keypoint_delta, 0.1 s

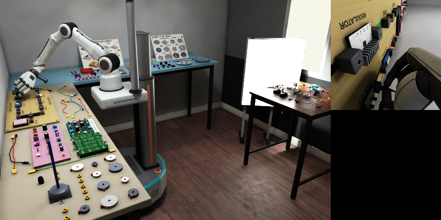R -1057 623 1770, -70 58 -42, 50 -3 -87, 0, tips 21 54 155, 26 81 157, 9 64 89, -14 61 79, -31 59 72. Base. Camera 1516, -1 39 92, 100 2 0

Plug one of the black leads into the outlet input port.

R499500499499501505503501497t500498500i500503500m500500500r500500500l501500500 B500500500
